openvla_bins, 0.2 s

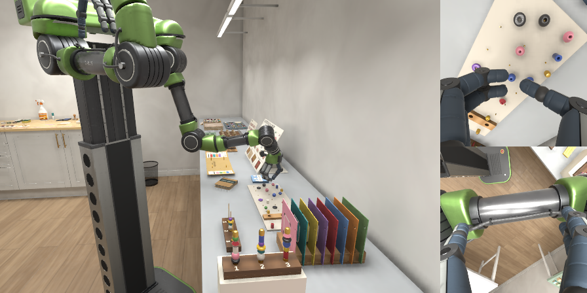R -339 -315 676, 2 96 27, 79 16 -59, 126, tips 0 -75 146, 12 74 147, -12 74 147. L 248 164 1222, -8 97 24, 81 -8 58, 14, tips 0 16 129, 12 -15 131, -12 -15 131. Base. Camera 1437, -1 -96 -27

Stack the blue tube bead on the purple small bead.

128 128 128 128 128 128 255 128 128 128 128 128 128 128 128 128 148 133 158 128 121 121 29 128 128 128 128 128 128 128 128 128 128 128 128
